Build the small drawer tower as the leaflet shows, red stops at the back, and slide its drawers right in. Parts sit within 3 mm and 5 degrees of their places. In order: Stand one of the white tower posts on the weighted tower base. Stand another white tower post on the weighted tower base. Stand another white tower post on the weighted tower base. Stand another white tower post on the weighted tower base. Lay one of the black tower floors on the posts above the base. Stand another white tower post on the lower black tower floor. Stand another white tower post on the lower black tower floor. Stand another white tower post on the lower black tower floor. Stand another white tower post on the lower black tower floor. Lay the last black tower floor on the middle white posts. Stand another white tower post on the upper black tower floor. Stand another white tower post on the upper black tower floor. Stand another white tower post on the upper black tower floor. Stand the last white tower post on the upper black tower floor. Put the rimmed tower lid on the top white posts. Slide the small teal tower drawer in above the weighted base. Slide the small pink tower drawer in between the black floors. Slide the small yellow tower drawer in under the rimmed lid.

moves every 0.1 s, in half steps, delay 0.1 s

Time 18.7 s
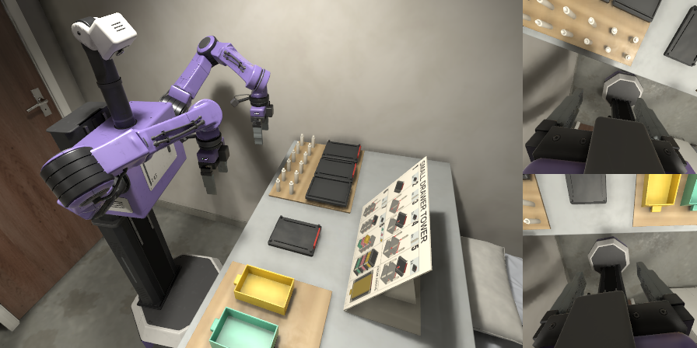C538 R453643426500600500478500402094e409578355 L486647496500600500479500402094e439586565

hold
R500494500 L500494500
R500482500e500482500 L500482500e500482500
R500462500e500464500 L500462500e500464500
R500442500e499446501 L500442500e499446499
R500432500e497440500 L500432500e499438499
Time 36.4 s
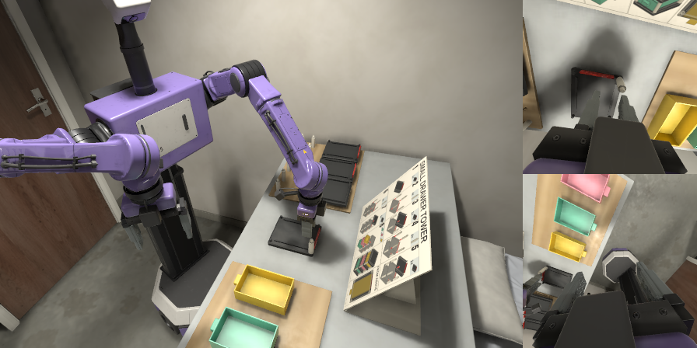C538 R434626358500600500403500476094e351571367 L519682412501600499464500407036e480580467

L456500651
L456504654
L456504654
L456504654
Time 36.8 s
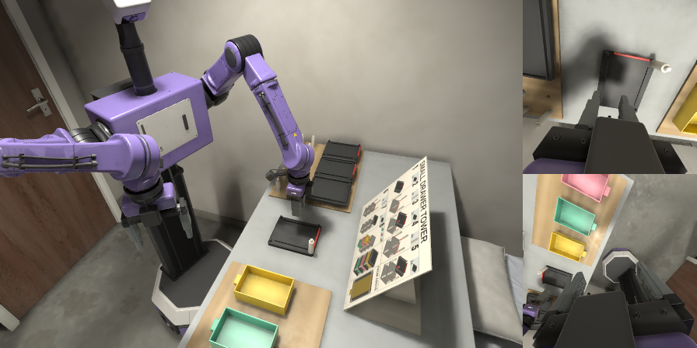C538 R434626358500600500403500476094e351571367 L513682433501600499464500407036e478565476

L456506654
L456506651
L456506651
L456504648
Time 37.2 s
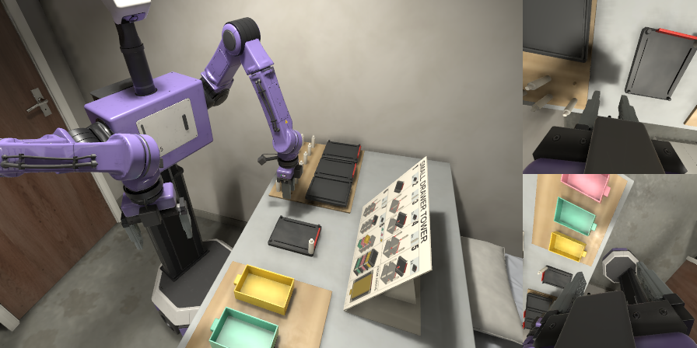C538 R434626358500600500403500476094e351571367 L507683456501600499464500407036e477556485

L460504640
L463504620
L473504589
L483502553
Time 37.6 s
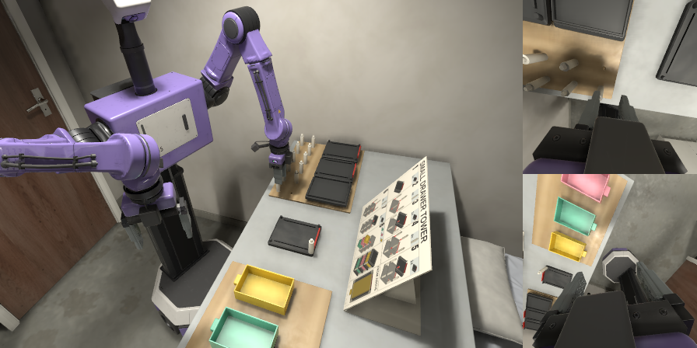C538 R434626358500600500403500476094e351571367 L500683476501600499464500407036e477550495

hold
hold
hold
hold
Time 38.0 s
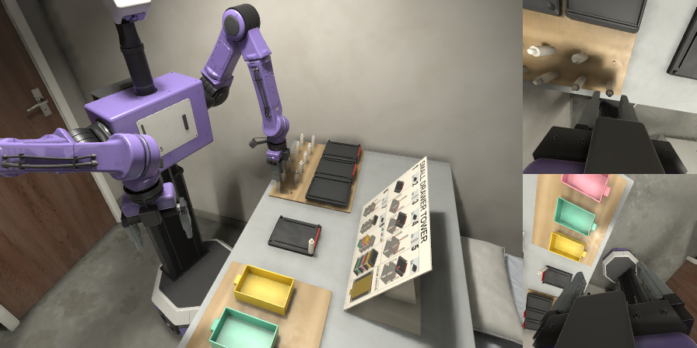C538 R434626358500600500403500476094e351571367 L499683481500600500464500407036e477549499

hold
L500518500
L500536500
L500556500
L500566500
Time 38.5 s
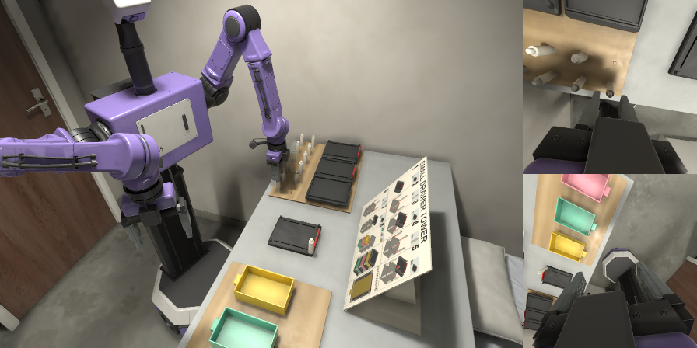C538 R434626358500600500403500476094e351571367 L499685481500600500464500407036e478550497

L500566500
L500558500
L500540500
hold
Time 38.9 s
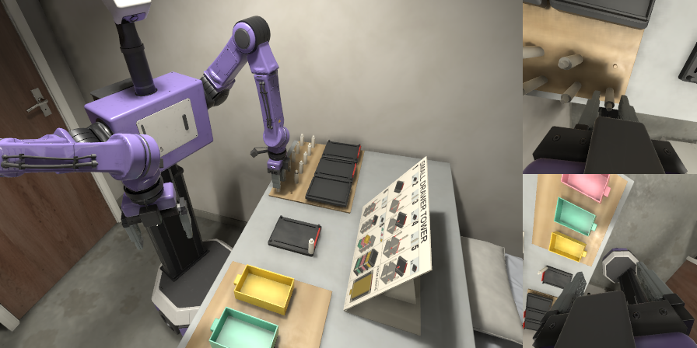C538 R434626358500600500403500476094e351571367 L499696481500600500464500407036e485559491

hold
L499502501500502500464
hold
hold
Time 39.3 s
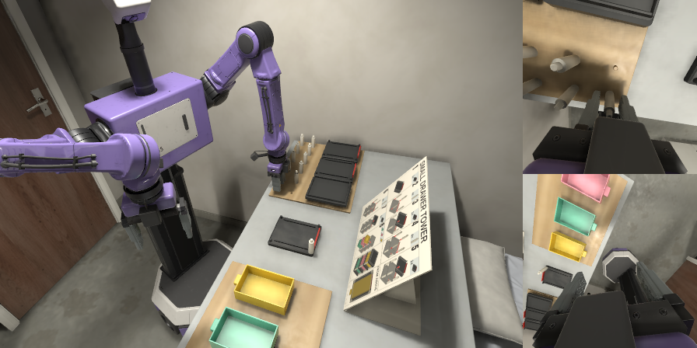C538 R434626358500600500403500476094e351571367 L499698481500600500463500407027e486560490

L500500500500500500500
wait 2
L500476500
L500454492
L499440460
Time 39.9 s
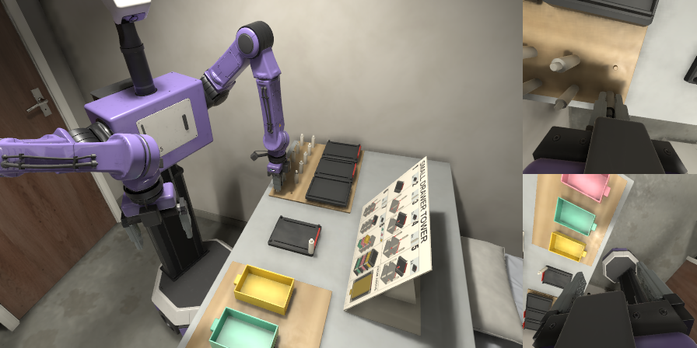C538 R434626358500600500403500476094e351571367 L499697481500600500463500407016e486560491

L496442425
L495458391
L492472369
L488486359
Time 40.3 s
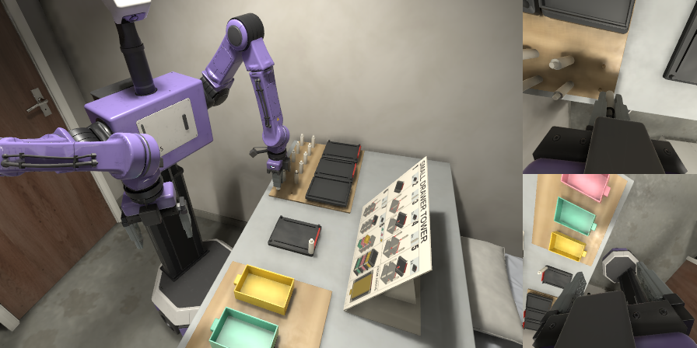C538 R434626358500600500403500476094e351571367 L499688470501600500463500407016e477554488

L484492355
L478494355
L473492354
L468492356e470534443
